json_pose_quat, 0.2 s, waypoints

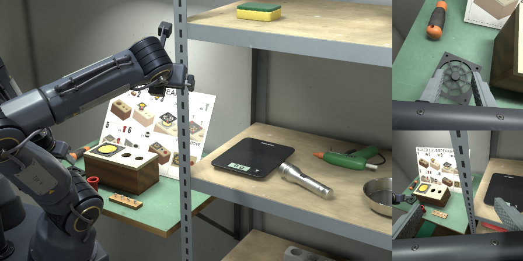R 298 -282 480, 72 48 -50, 51 -86 -9, 110. L 432 299 65, 65 17 -74, 27 -96 1, 42. Base. Camera -610 -1095 876, 72 57 -39, 62 -79 -2
{"right": {"position": [0.298, -0.282, 0.480], "rotation": [0.171, -0.840, -0.207, -0.471], "gripper": 0.110}, "left": {"position": [0.432, 0.299, 0.065], "rotation": [0.045, -0.925, -0.127, -0.357], "gripper": 0.042}, "base": [0.000, 0.000, 0.000]}

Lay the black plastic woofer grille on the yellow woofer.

{"right": {"position": [0.298, -0.283, 0.480]}, "left": {"position": [0.432, 0.300, 0.063], "rotation": [0.046, -0.924, -0.127, -0.357]}, "base": [0.000, 0.000, -0.001]}
